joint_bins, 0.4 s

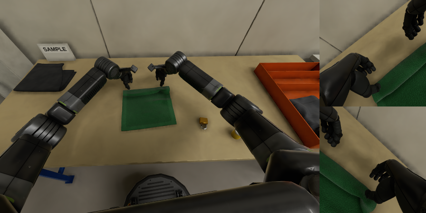R joints 58 20 -53 72 37 -64 33, 635 -92 66, 0 11 -99, 99 17 2, 35, tips 15 22 124, 21 72 125, 4 72 125, -13 72 122, -28 74 109. L joints 59 19 -55 71 38 -63 33, 634 83 66, 0 -10 -99, -98 18 -1, 35, tips 15 -22 124, 21 -72 125, 4 -72 125, -13 -73 122, -28 -75 110. Torso joints 305. Base. Head -8 52. Camera 83 -11 587, 58 -9 -81, -14 -99 0

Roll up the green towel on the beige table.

134 117 128 97 140 132 111 108 128 128 128 128 128 128 128 128 128 128 128 128 128 128 128 133 118 127 100 139 133 115 106 128 128 128 128 128 128 128 128 128 128 128 128 128 128 128 128 128 128 128 128 128
